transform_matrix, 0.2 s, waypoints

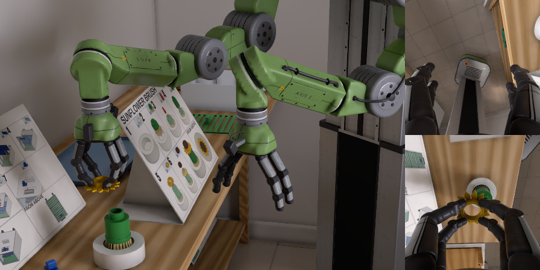R 612 -124 184, 0 0 -100, -60 80 -1, 19, tips 19 -17 145, 18 17 145, -18 17 145, -18 -18 145. L 412 134 181, 0 0 -100, 29 -96 0, 126, tips 18 74 147, 18 -74 147, -18 -74 147, -18 74 147. Base. Camera 1217 1069 757, -56 -76 -34, -80 60 -3
right matrix: -0.798 -0.603 0.003 0.612 -0.603 0.798 -0.004 -0.124 0.000 -0.005 -1.000 0.184; gripper: 0.019; thumb: 0.019 -0.017 0.145; index: 0.018 0.017 0.145; middle: -0.018 0.017 0.145; ring: -0.018 -0.018 0.145
left matrix: 0.958 0.288 0.002 0.412 0.288 -0.958 -0.002 0.134 0.002 0.003 -1.000 0.181; gripper: 0.126; thumb: 0.018 0.074 0.147; index: 0.018 -0.074 0.147; middle: -0.018 -0.074 0.147; ring: -0.018 0.074 0.147
base: 0.000 0.000 0.000

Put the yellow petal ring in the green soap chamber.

right matrix: -0.804 -0.594 0.003 0.598 -0.594 0.804 -0.007 -0.096 0.002 -0.008 -1.000 0.142; gripper: 0.005; thumb: 0.018 0.004 0.135; index: 0.020 -0.014 0.129; middle: -0.016 -0.014 0.129; ring: -0.016 0.014 0.129
left matrix: 0.958 0.288 0.002 0.413 0.288 -0.958 -0.004 0.133 0.001 0.005 -1.000 0.181
base: 0.000 0.000 0.001
